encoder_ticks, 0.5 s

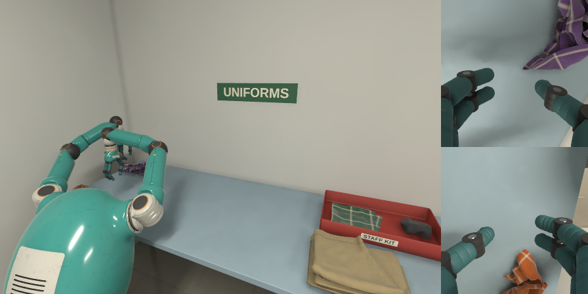R joints 149 23 -73 76 114 -99 -82, 417 137 184, 0 0 -100, -99 17 0, 45, tips 0 -31 145, 12 31 146, -12 31 147. L joints 136 59 -73 59 -84 102 27, 664 225 203, 17 -5 -98, 98 -8 17, 45, tips 0 32 145, 12 -30 147, -12 -30 147. Torso joints 302. Base. Camera -626 -710 735, 92 22 -32, 23 -97 -3
3744,2314,1218,2908,3349,916,1116,45,0,-31,145,12,31,146,-12,31,147,3599,2720,1219,2720,1097,3207,2357,45,0,32,145,12,-30,147,-12,-30,147,302,0,0,2048

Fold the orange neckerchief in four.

3744,2313,1218,2907,3348,916,1115,45,0,-31,145,12,31,146,-12,30,147,3599,2720,1219,2720,1097,3207,2357,45,0,31,145,12,-30,147,-12,-30,147,302,4,41,2056
